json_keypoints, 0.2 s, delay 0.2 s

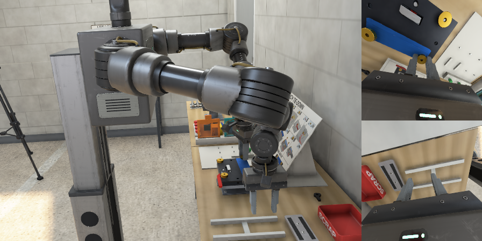R 440 -278 95, 0 0 -100, -100 -3 0, 46. L 453 92 87, 0 0 -100, -26 97 0, 22. Base. Camera 232 -1069 637, -1 95 -32, 100 -1 -6
{"right": {"points": [439.2, -278.4, 215.5, 473.0, -277.3, 95.7, 406.6, -279.1, 95.3]}, "left": {"points": [452.9, 92.2, 207.4, 447.6, 112.6, 87.4, 458.6, 71.8, 87.4]}, "base": [0.0, 0.0, 0.000]}

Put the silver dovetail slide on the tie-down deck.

{"right": {"points": [475.5, -287.1, 201.6, 517.4, -285.8, 81.9, 434.9, -288.0, 81.4]}, "left": {"points": [453.3, 92.6, 211.2, 446.1, 120.3, 91.2, 460.5, 64.9, 91.2]}, "base": [-0.1, 0.0, 0.000]}
